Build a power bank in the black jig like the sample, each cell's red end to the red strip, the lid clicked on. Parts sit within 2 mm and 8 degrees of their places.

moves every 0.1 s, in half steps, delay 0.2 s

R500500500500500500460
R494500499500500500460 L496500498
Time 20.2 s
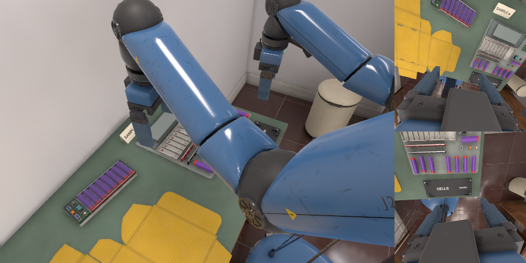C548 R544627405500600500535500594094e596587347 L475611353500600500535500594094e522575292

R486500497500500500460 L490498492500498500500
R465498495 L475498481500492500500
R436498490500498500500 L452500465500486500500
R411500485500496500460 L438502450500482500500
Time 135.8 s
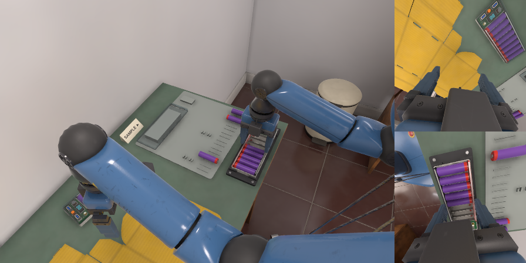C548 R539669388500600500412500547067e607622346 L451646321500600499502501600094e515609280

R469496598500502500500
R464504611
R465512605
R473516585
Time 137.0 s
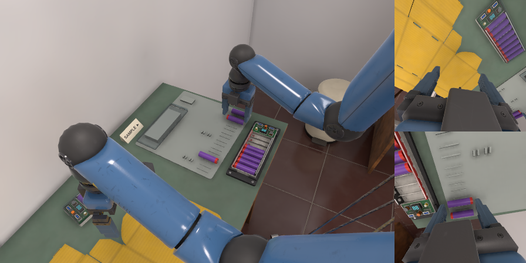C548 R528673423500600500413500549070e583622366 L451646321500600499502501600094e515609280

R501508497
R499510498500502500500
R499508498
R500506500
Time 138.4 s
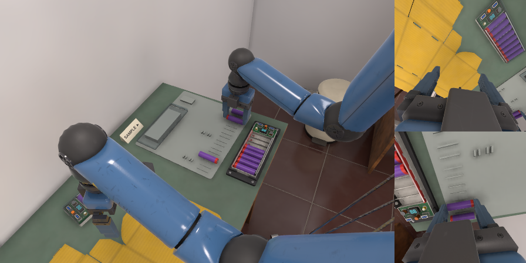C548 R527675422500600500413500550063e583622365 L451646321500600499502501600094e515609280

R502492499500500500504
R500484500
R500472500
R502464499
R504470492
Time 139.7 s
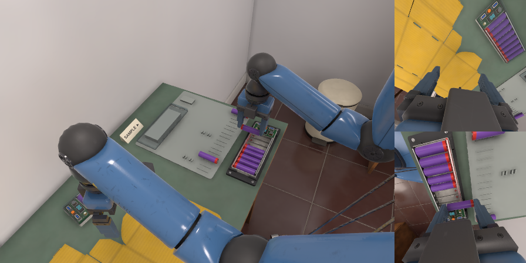C548 R539666399500600501412500548063e598623351 L451646321500600499502501600094e515609280

R508506483
R503504493
hold
hold
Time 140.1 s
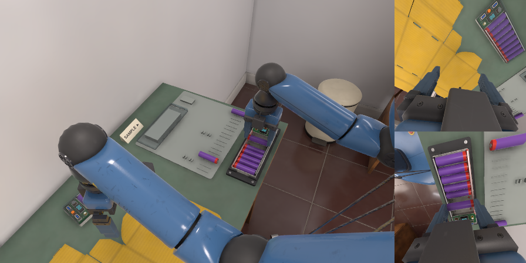C548 R542668392500600500412500548063e606622346 L451646321500600499502501600094e515609280

R500500500
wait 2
R500502500
R500506500
R500512500
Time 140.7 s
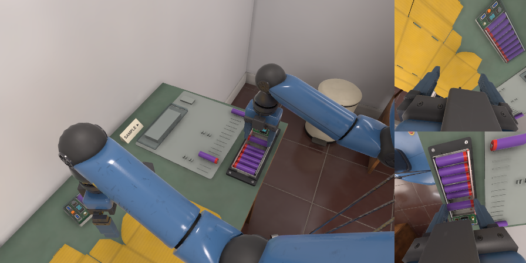C548 R542668392500600500412500548063e606622346 L451646321500600499502501600094e515609280

R500514500
R500516500
R500514500
R500510500
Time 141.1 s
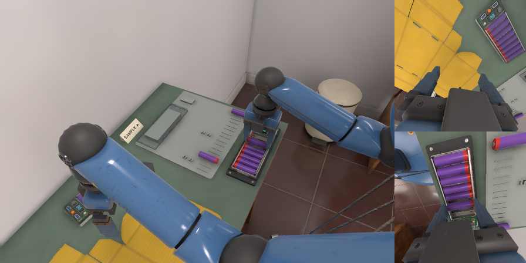C548 R542671392500600500412500548063e606622346 L451646321500600499502501600094e515609280

R500506500
hold
hold
hold
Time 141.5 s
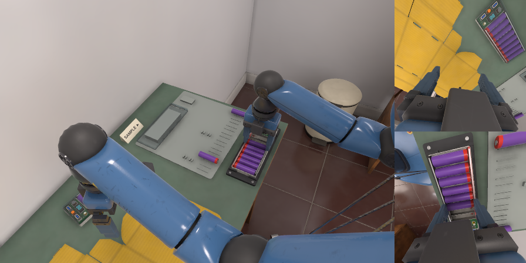C548 R542673392500600500412500548063e606622345 L451646321500600499502501600094e515609280

R500498500500500500510
R500500500500500500504
hold
hold
R500498500
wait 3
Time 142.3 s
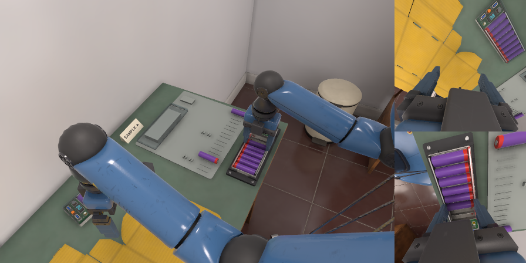C548 R542673392500600500412500548064e606622345 L451646321500600499502501600094e515609280

R500492500
R500480500
R499476506
R497482514
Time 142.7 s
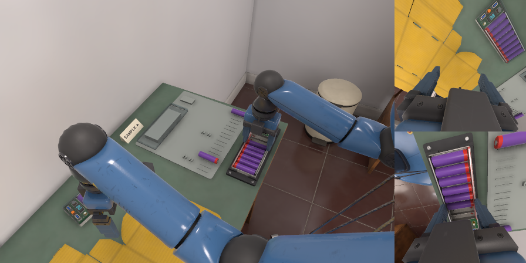C548 R542673392500600500412500548067e606622345 L451646321500600499502501600094e515609280

R490488543500500500503
R481492580
R475498606500502500500
R470506621
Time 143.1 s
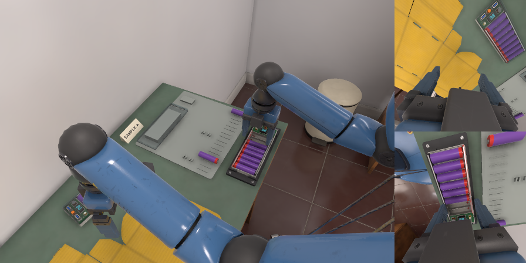C548 R541668396500600500412500548067e602622348 L451646321500600500502500600094e515609280

R474510616
R480514595503502501500
R486516565
R492512534
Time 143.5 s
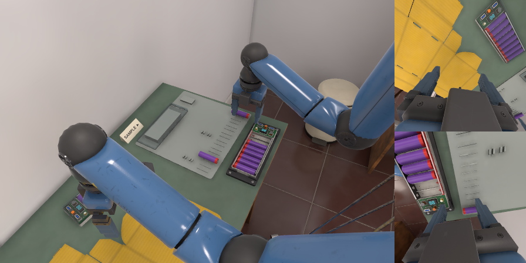C548 R535669421500600499412500548070e587622362 L450646321500600499502501600094e515609280

R497508514
hold
hold
hold
